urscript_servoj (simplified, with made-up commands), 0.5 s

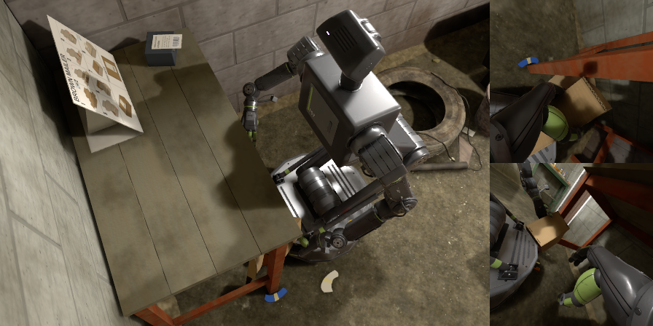R joints -37 30 13 90 105 -62 -109, 201 -296 474, 19 32 -93, 45 81 37, 70, tips 15 4 124, 24 89 125, 6 89 126, -10 40 66, -21 39 59. L joints -28 12 -7 73 133 -24 -6, 268 158 410, 58 -81 -7, -49 -41 77, 44, tips 14 -12 124, 21 -76 124, 4 -65 124, -13 -76 121, -27 -87 110. Torso joints 245. Base. Camera 605 584 1995, -19 -45 -87, -91 42 -2
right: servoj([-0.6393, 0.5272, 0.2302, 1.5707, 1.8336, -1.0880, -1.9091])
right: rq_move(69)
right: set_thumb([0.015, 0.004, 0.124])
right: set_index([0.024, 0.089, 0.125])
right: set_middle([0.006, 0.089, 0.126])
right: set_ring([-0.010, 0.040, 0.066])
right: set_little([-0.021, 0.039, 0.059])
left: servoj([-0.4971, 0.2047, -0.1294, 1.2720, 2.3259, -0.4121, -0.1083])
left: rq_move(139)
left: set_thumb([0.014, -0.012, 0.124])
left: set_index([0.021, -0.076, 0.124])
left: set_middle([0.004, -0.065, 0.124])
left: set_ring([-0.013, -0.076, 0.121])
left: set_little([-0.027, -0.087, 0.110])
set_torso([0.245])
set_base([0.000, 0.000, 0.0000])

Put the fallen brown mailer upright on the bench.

right: rq_move(70)
right: set_thumb([0.015, 0.005, 0.125])
right: set_middle([0.006, 0.089, 0.125])
right: set_ring([-0.010, 0.040, 0.065])
left: servoj([-0.5249, 0.2218, -0.1717, 1.3699, 2.3045, -0.3268, -0.0598])
left: rq_move(181)
left: set_thumb([0.016, -0.035, 0.121])
left: set_index([0.021, -0.065, 0.123])
left: set_middle([0.004, -0.064, 0.124])
left: set_ring([-0.013, -0.073, 0.121])
left: set_little([-0.027, -0.086, 0.109])
set_base([0.000, 0.000, 0.0003])
